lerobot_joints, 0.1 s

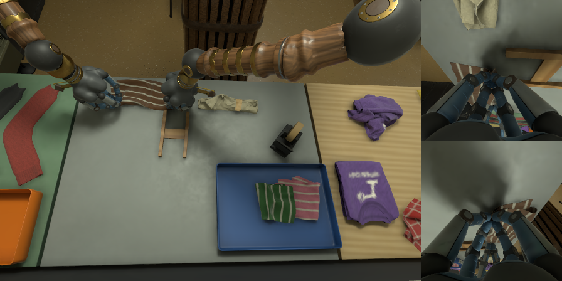R joints 87 91 -138 118 92 -42 -115, 360 -426 31, -8 35 -93, -70 65 30, 9, tips 0 -15 178, 15 0 179, 0 13 180, -11 -1 179. L joints -4 87 -131 110 60 -34 -7, 359 -210 29, -10 -34 -94, 71 64 -31, 0, tips 0 9 181, 13 -1 182, 1 -7 183, -9 0 184. Torso joints 428. Base. Camera 824 -112 800, -37 7 -93, 1 100 7
{"right_j1.pos": 87.0, "right_j2.pos": 91.4, "right_j3.pos": -138.0, "right_j4.pos": 118.2, "right_j5.pos": 92.0, "right_j6.pos": -41.8, "right_j7.pos": -115.0, "right_grip.pos": 4, "right_thumb_x.pos": 0.0, "right_thumb_y.pos": -15.4, "right_thumb_z.pos": 178.5, "right_index_x.pos": 14.7, "right_index_y.pos": 0.3, "right_index_z.pos": 178.7, "right_middle_x.pos": 0.5, "right_middle_y.pos": 12.7, "right_middle_z.pos": 179.6, "right_ring_x.pos": -11.3, "right_ring_y.pos": -0.6, "right_ring_z.pos": 178.8, "left_j1.pos": -3.6, "left_j2.pos": 86.6, "left_j3.pos": -131.1, "left_j4.pos": 110.2, "left_j5.pos": 59.7, "left_j6.pos": -33.9, "left_j7.pos": -7.4, "left_grip.pos": 0, "left_thumb_x.pos": 0.0, "left_thumb_y.pos": 8.7, "left_thumb_z.pos": 181.0, "left_index_x.pos": 12.6, "left_index_y.pos": -1.4, "left_index_z.pos": 181.7, "left_middle_x.pos": 0.9, "left_middle_y.pos": -7.4, "left_middle_z.pos": 182.7, "left_ring_x.pos": -9.5, "left_ring_y.pos": 0.0, "left_ring_z.pos": 183.5, "t1.pos": 428.4, "forward.pos": 0.0, "left.pos": 0.0, "turn_left.pos": 0.0}

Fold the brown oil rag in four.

{"right_j1.pos": 87.4, "right_j2.pos": 91.5, "right_j3.pos": -137.9, "right_j4.pos": 118.6, "right_j5.pos": 91.5, "right_j6.pos": -41.3, "right_j7.pos": -114.3, "right_grip.pos": 12, "right_thumb_x.pos": 0.0, "right_thumb_y.pos": -22.6, "right_thumb_z.pos": 179.0, "right_index_x.pos": 22.6, "right_index_y.pos": -0.3, "right_index_z.pos": 178.3, "right_middle_x.pos": -0.2, "right_middle_y.pos": 20.7, "right_middle_z.pos": 178.8, "right_ring_x.pos": -20.2, "right_ring_y.pos": 0.4, "right_ring_z.pos": 179.1, "left_j1.pos": -3.6, "left_j2.pos": 86.6, "left_j3.pos": -131.1, "left_j4.pos": 110.2, "left_j5.pos": 59.7, "left_j6.pos": -33.8, "left_j7.pos": -7.5, "left_grip.pos": 0, "left_thumb_x.pos": 0.0, "left_thumb_y.pos": -20.5, "left_thumb_z.pos": 160.7, "left_index_x.pos": -29.2, "left_index_y.pos": -0.1, "left_index_z.pos": 150.8, "left_middle_x.pos": 0.0, "left_middle_y.pos": 36.5, "left_middle_z.pos": 151.5, "left_ring_x.pos": 36.3, "left_ring_y.pos": -0.2, "left_ring_z.pos": 151.8, "t1.pos": 428.4, "forward.pos": -0.1, "left.pos": -0.2, "turn_left.pos": 0.0}
